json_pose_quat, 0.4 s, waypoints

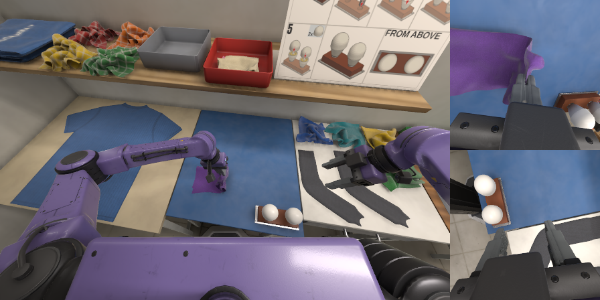R 310 -336 245, 8 41 -91, 98 -20 0, 60. L 393 11 89, -4 -31 -95, -13 -94 31, 3. Base. Head 0 57. Camera 120 0 694, 54 0 -84, 0 -100 0
{"right": {"position": [0.310, -0.336, 0.245], "rotation": [0.135, -0.756, -0.619, -0.164], "gripper": 0.060}, "left": {"position": [0.393, 0.011, 0.089], "rotation": [0.157, 0.985, -0.070, -0.012], "gripper": 0.003}, "base": [0.000, 0.000, 0.000], "head": [0.000, 1.001]}

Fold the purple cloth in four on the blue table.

{"left": {"position": [0.393, 0.020, 0.091], "rotation": [0.171, 0.983, -0.070, -0.013]}, "head": [0.002, 1.002]}
